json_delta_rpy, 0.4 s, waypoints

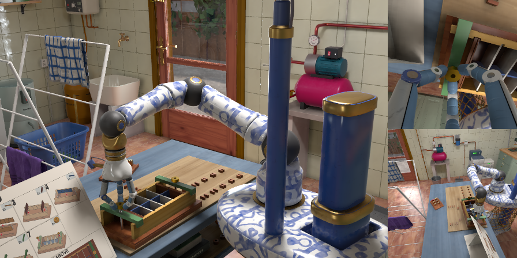R 312 413 120, -1 0 -100, -5 -100 0, 20, tips 0 -18 146, 17 9 146, -15 9 145. Base. Camera -812 1000 785, 75 -58 -33, -62 -78 -2

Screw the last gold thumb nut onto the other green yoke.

{"arm": {"position": {"x": 0.6, "y": 0.3, "z": -5.9}, "rotation": {"roll": 0.1, "pitch": 0.4, "yaw": 0.0}, "grip": 0.04, "thumb": {"thumb_x": 0.0, "thumb_y": 10.1, "thumb_z": -4.5}, "index": {"index_x": -15.4, "index_y": -9.7, "index_z": -8.2}, "middle": {"middle_x": 13.7, "middle_y": -6.5, "middle_z": -7.0}}}
